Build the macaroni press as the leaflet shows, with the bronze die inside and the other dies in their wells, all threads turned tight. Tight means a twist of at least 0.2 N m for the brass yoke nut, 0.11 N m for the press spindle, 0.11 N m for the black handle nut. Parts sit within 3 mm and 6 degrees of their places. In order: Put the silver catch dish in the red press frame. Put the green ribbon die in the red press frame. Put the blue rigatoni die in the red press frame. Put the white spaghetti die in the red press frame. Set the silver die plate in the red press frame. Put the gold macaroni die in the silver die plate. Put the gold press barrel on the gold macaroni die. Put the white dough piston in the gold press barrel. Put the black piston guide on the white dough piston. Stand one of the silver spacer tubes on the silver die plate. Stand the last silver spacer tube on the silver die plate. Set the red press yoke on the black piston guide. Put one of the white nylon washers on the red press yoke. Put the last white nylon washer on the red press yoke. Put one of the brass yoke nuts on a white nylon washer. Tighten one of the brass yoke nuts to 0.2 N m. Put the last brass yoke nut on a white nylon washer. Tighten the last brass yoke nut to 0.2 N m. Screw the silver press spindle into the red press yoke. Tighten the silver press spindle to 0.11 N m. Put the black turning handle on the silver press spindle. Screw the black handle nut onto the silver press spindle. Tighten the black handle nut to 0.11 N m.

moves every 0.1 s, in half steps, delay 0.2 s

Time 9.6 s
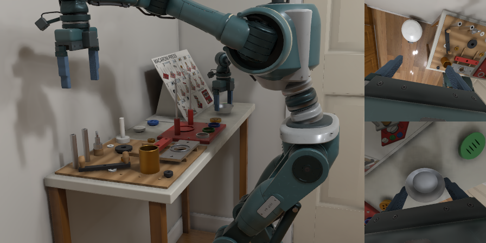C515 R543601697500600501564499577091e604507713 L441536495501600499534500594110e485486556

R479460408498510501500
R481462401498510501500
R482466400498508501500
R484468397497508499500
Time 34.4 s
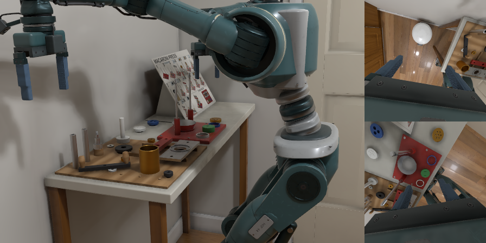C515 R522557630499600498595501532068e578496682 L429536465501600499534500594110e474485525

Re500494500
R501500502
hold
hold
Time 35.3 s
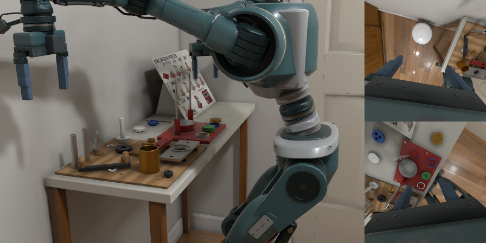C515 R518558631500600500596500528068e573494681 L429536465501600499534500594110e474485525

R411534518500524500500e432486483
R411538524500526500500
R413542530501526502500
R420548536501526502500
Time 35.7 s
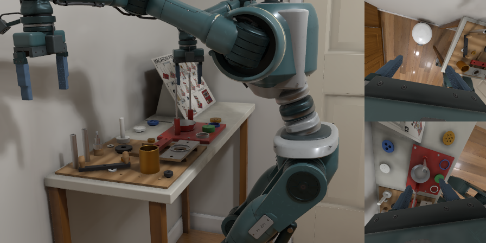C515 R500565635501600500599499511068e557492677 L429536465501600499534500594110e474485526

R427552544501526502500
R433556550501526502500
R438560553501526502500
R444564555501526502500e458532486
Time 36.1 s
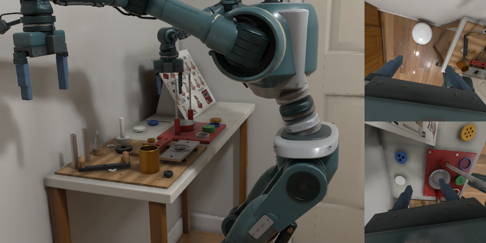C515 R483576643501600501600499491068e546497674 L429536465501600499534500594110e474485526

R448568555501526502500
R458566548501522502500
R469560537500520500500
R481546524502514499500
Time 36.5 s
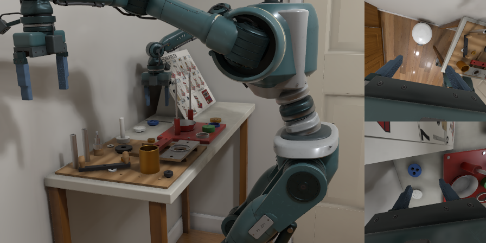C515 R471590655501600501596500472068e537506670 L429536465501600499534500594110e474485525

R491530510503508501500
R497514503501504502500
hold
hold
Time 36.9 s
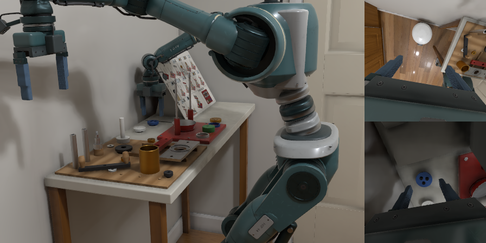C515 R467599659501600501593500463068e533511669 L429536465501600499534500594110e474485525

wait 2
R500506500
R499514503
R499524503
R498530501
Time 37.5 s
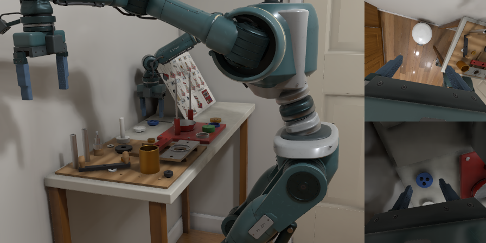C515 R467600659500600501593500463068e533511669 L429536465501600499534500594110e474485525

R498526501
R500518500500500500460
R500510500500500500460
R500504500500500500460
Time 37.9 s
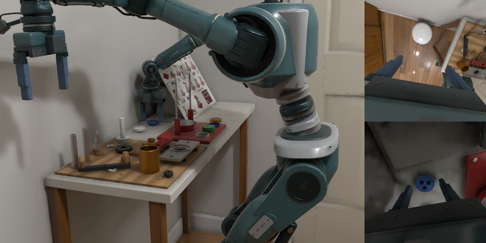C515 R467606659501600501593500463068e532515668 L429536465501600499534500594110e474485525

R500502500500500500460
R500500500500500500460
R500500500500500500490
R500500500500500500490
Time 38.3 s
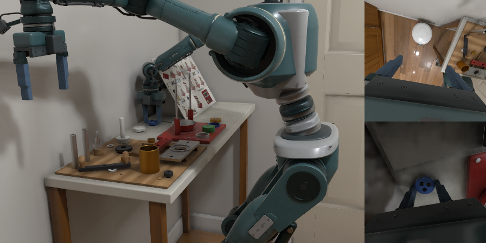C515 R467607659501600501593500463047e532515668 L429536465501600499534500594110e474485525

R500500500500500500490
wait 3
R500492500
R501482497
R507472491500496500500
R516462481500490500500
R530450465500484500500
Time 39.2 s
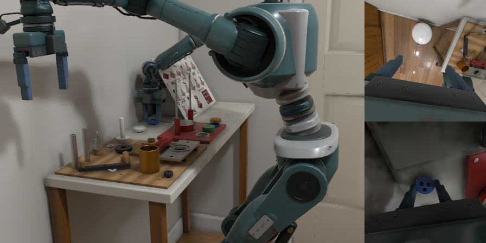C515 R467604659501600501593500463046e533513669 L429536465501600499534500594110e474485525

R540440451500478500500
R549436441500476500500
R552440440499476498500
R558444438499474498500
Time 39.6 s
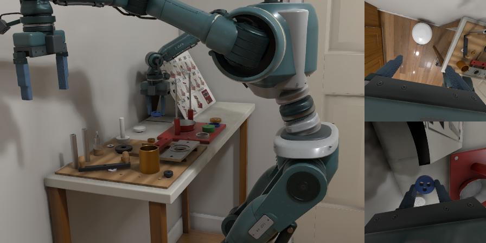C515 R474592650500600502597501477046e540504672 L429536465501600499534500594110e474485525

R563448438499474498500
R570458440499476498500
R575470444499476498500
R581488459499476498500e536486512
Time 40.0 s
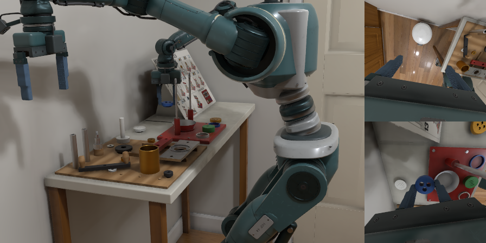C515 R487580637500600502600500496046e547498675 L429536465501600499534500594110e474485525

R584504473500478500500e542500516
R586522491500478500500e557532528
R590538507499476498500e569558532
R585548522499476498500e581564530
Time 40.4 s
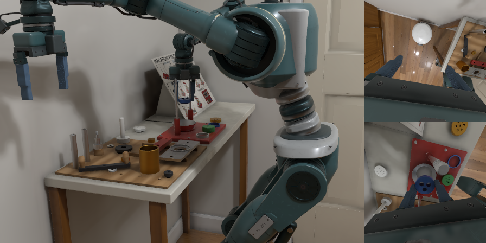C515 R505579629499600502599501513046e558499679 L429536465501600500534500594110e474485525

R577554529500476500500e589564522
R564556528502478499500e575554513
R549554522502480499500e558542506
R527544516500486500500e532528501
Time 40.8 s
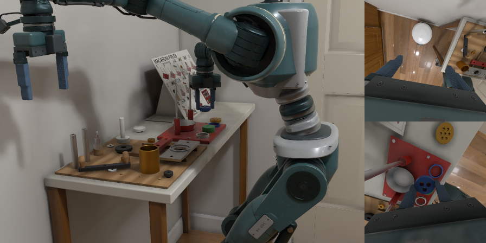C515 R524590634499600502595500532046e576513684 L429536465501600500534500594110e474485525

R511530507500492500500
R503514503
R500504500
hold
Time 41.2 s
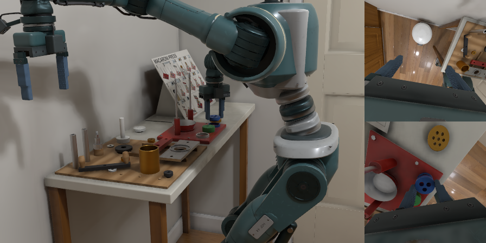C515 R529599637500600502591500541046e580517684 L429536465501600499534500594110e474485525

hold
hold
R497502499
R497504499
R499510498
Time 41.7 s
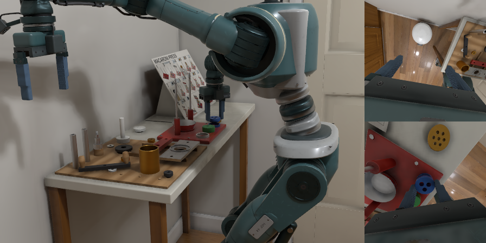C515 R529599637500600502591500540046e580517684 L429536465501600499534500594110e474485525

R500516500
R500516500
R500514500
R500508500
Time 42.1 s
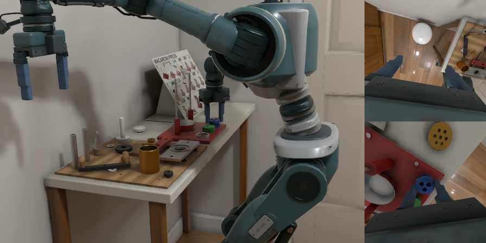C515 R529602637500600502592499540046e578518684 L429536465501600499534500594110e474485525

hold
R500502500
hold
R500502500500500500513
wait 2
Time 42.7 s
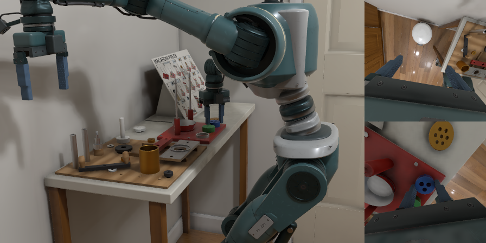C515 R529603637500600502592500540046e578518684 L429536465501600499534500594110e474485525

hold
hold
hold
R500488500
R499476498500498500500
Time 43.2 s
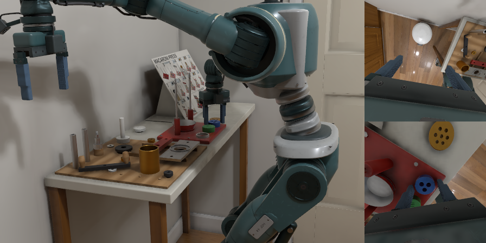C515 R529603637500600502592499540059e578518684 L429536465501600499534500594110e474485525

R493468494500496500500
R484460491500492500500
R470440483499484498500
R457426477499478498508
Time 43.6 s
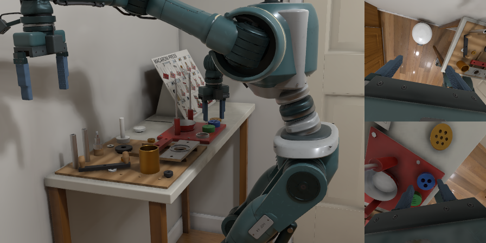C515 R528597636499600502591500542059e579517684 L429536465501600499534500594110e474485525

R444422476500476500500
R434424477500476500500e436454488
R423434482500476500500
R410448487500476500500
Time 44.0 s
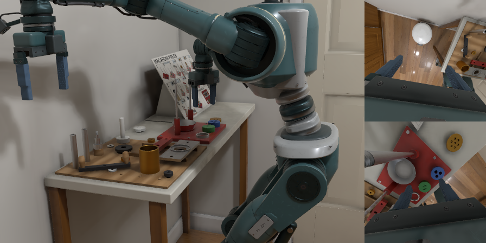C515 R515579630500600502581499559067e566508683 L429536465501600499534500594110e474485525

R400468494500476500500
R396488502500476500500
R397510510500474500500e432502472
R399528516500476500500e436508470
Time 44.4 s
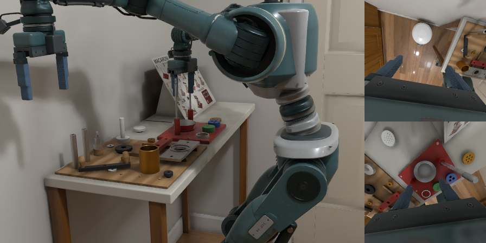C515 R497571628500600502570499571067e554503679 L429536465501600499534500594110e474485526

R403542519501476502500e437520468
R408554521501474502500e441528467
R415564525501476502500
R422570525501476502500
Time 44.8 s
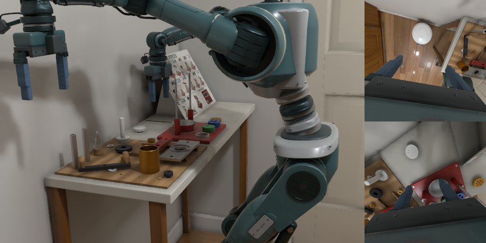C515 R472579632501600501553499585067e535507669 L429536465501600499534500594110e474485526

R434574522501476502500
R449570519501480502500
R471556513501486502500
R488538507
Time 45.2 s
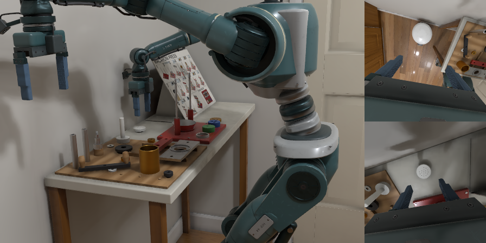C515 R457594636500600501538499593067e525517661 L429536465501600499534500594110e474485526

R497520503
R499506503
R501502502500500500500
hold
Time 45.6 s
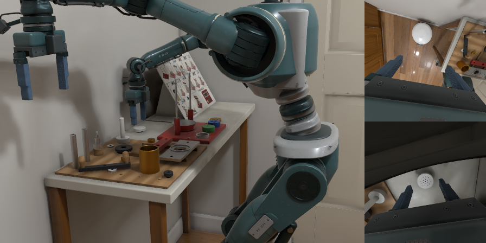C515 R455599637500600501535499594067e523520660 L429536465501600499534500594110e474485525

hold
hold
R500506500
R500514500500498500500
R500524500
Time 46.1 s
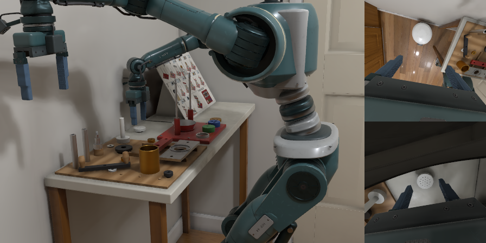C515 R456600637500600501535499594067e523520660 L429536465501600499534500594110e474485525

R500530500
R500526500
R500516500500500500460
R500508500500500500460
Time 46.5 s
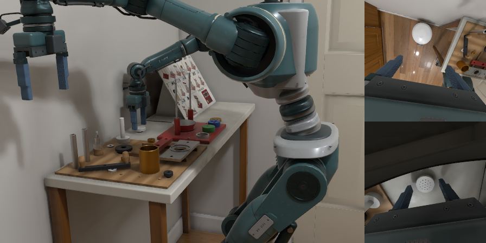C515 R456605637500600501534499594067e523524659 L429536465501600499534500594110e474485525

R500504500500500500460
R500502500500500500460
R500502500500500500490
R500502500500500500490
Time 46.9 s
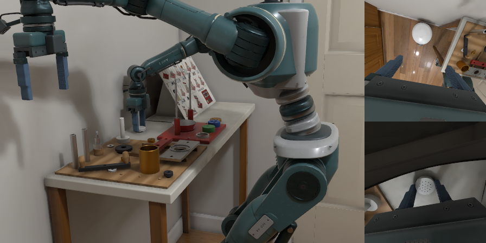C515 R456607637500600501534499594047e522524659 L429536465501600499534500594110e474485525

R500502500500500500490
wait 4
R500488500
R504474500500498500500
R516450498500492500500
R533432496500488500500
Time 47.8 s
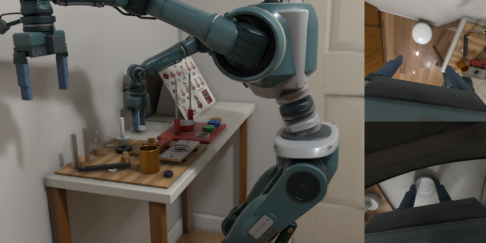C515 R456604637500600501533499594047e523523660 L429536465501600499534500594110e474485525

R551422494500486500500
R567424490500484500500e549446540
R576430487499482498500e555454539
R584436484499482498500e558462536
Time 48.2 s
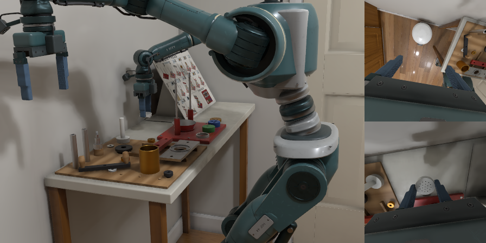C515 R466588636499600501523499597047e532512668 L429536465501600499534500594110e474485525

R587442483499482498500
R591450481499482498500
R593460474499482498500
R594470467499482498500
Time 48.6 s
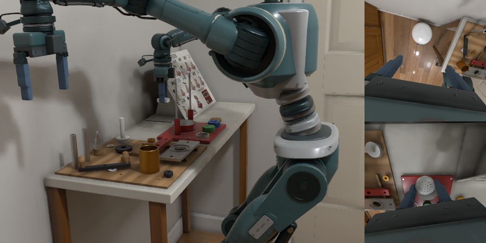C515 R485575632499600501510499600047e546505676 L429536465501600500534500594110e474485525

R587488459499484498500
R578508452499484498500e517498506
R564532442500484500500e490500495
R551550436500484500500e465512487
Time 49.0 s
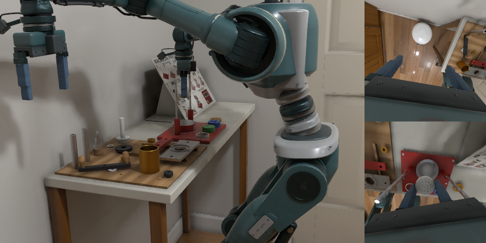C515 R504572624499600501497499600047e554504679 L429536465501600499534500594110e474485525

R539566432499482498500
R528574436499482498500
R520576446500484500500
R514570458498488501500
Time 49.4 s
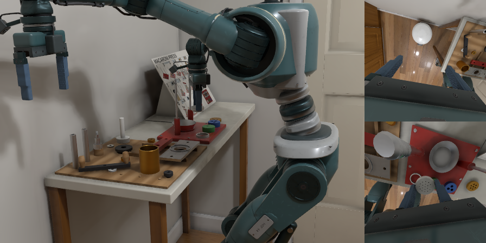C515 R513584611499600501485498599047e547507676 L429536465501600499534500594110e474485525

R511552477498490501500
R505534492
R501516497500498500500
hold
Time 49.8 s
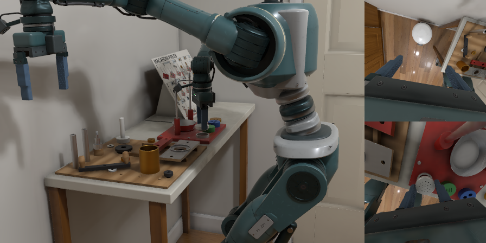C515 R516598603499600501476499597047e536517671 L429536465501600499534500594110e474485526

hold
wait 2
R498508501
R500518500
R500520500500498500500
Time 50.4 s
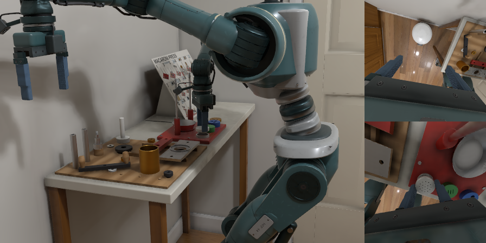C515 R516599603499600501476499597047e536517671 L429536465501600499534500594110e474485525

R500518500
R500510500
hold
hold
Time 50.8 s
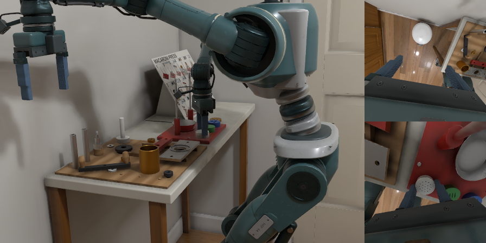C515 R516603603499600501475499597047e535520670 L429536465501600499534500594110e474485525

R500504500500500500512
hold
hold
hold
hold
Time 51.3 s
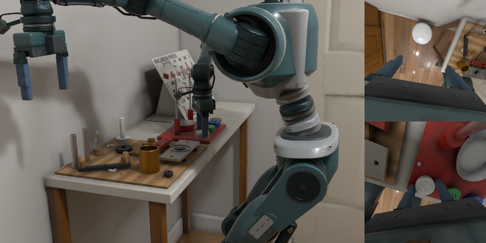C515 R516603603499600501475499597059e535520670 L429536465501600499534500594110e474485525

hold
R500490500
R500480500
R503470503
R510462505
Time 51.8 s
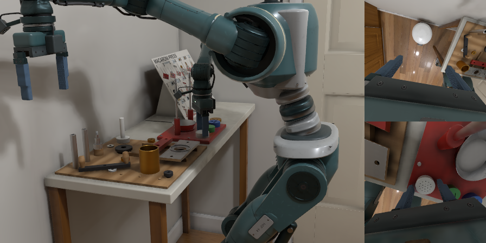C515 R516601603499600501475499597059e535519670 L429536465501600499534500594110e474485525

R515452507
R519448510e524464513
R516462509e518468508
R510478505e514486508
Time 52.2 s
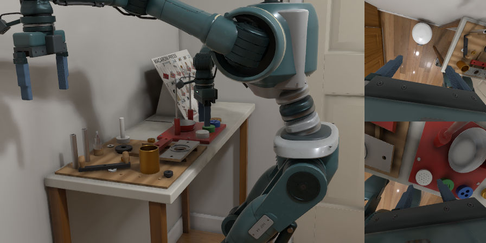C515 R519591605499600501475499597059e540512673 L429536465501600499534500594110e474485525

R505490502e504494500
Re499496498
hold
hold
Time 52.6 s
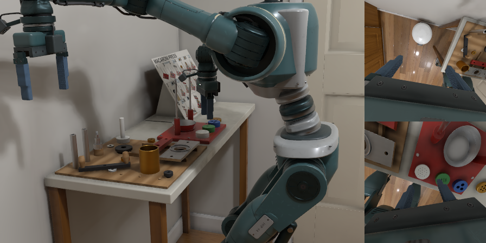C515 R520588606499600501475499597059e541510674 L429536465501600499534500594110e474485526

hold
B500496500
B500490500
B500483500
B500476500
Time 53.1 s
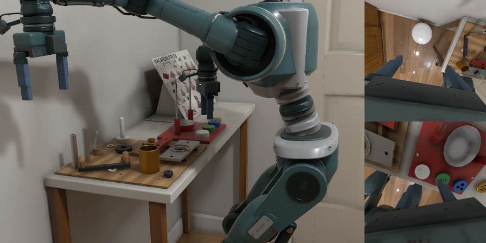C515 R520588606499600501475499597059e541510674 L429536465501600500534500594110e474485526

R501500502 B500472500
B500469500
B500468500
B500467500
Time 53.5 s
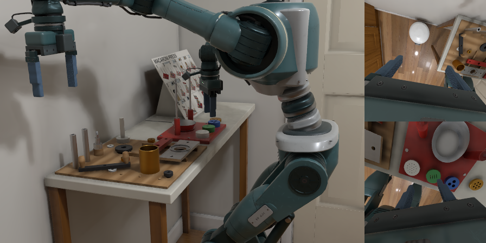C515 R524588617499600501475499597059e546510687 L433536476501600500534500594110e479485538

B500469500
B500473500
B500478500
B500484500
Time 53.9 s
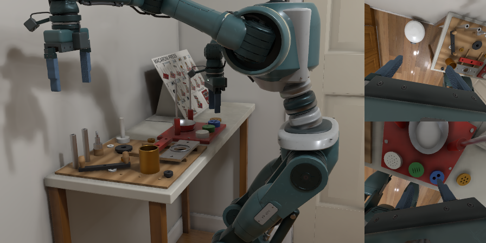C515 R529588630499600501475499597059e551510700 L438536490501600499534500594110e483485551

B500491500
hold
hold
hold
